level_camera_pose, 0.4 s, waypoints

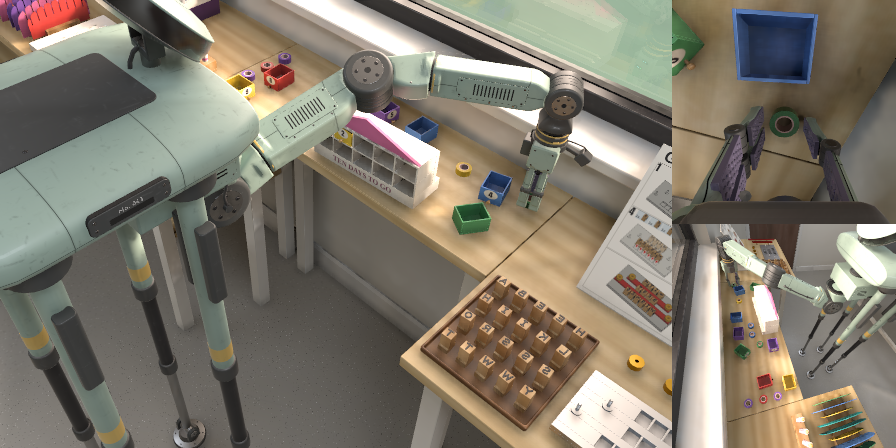R 433 930 1015, 0 100 0, 45 0 89, 45. Base. Camera 1862, 1 71 70, 100 -2 0
R608733504500600500545500589045 B500500500

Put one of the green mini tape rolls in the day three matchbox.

R608733504500600500545500589031
